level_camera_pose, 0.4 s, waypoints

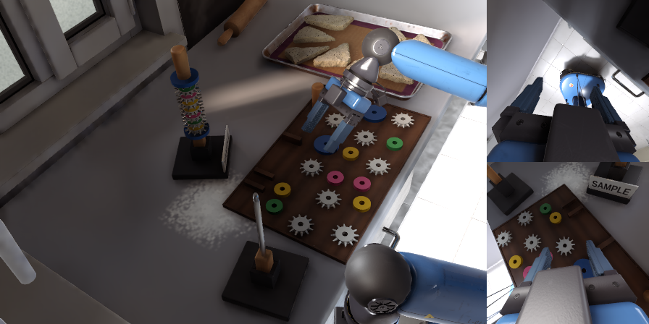R 91 736 770, -58 73 -35, -51 1 86, 70. L 104 736 293, 0 100 0, 14 0 99, 94. Base. Camera 818, -7 72 69, 99 10 0
R523684442442573465449501586070 L526684323500600500514500599094 B500500500

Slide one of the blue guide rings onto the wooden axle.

R527691452439574472459500591070
